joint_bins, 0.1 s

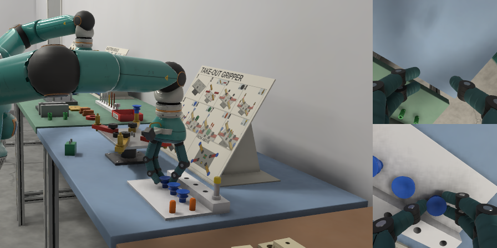R joints 117 86 -86 99 103 -84 -96, 527 -334 881, 0 0 -100, -69 72 0, 18, tips 0 -18 146, 12 17 147, -12 18 147. L joints 134 104 -81 121 -64 101 -94, 392 335 1005, 0 0 -100, -78 -63 0, 41, tips 0 30 145, 12 -29 146, -12 -29 146. Torso joints 366. Base. Camera 250 -1367 1217, 29 94 -19, 96 -29 5

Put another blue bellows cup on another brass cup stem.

130 128 130 128 129 125 128 6 128 128 128 128 128 128 128 128 128 128 128 128 128 128 128 128 83 128 128 128 128 128 128 128 128 128 128 128 128 128
